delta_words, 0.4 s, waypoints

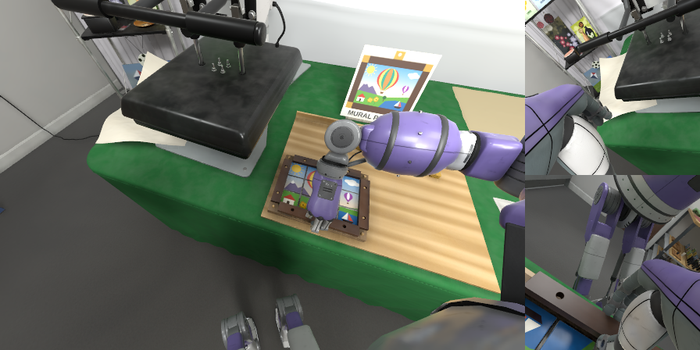R 149 473 175, 0 100 0, -31 0 -95, 22, tips 15 28 124, 23 66 125, 6 66 125, -10 43 55. L -303 111 120, 0 100 0, 28 0 -96, 96, tips 15 12 123, 21 -106 124, 4 -106 125, -13 -107 122. Base. Head -16 57. Camera 519, 0 84 55, 100 0 0

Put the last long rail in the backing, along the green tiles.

R down 9 away 1 tipaway 0 close 14t501512497i499494499m500494498r500500500 L up 1 near 1 tipaway 0 B500500500
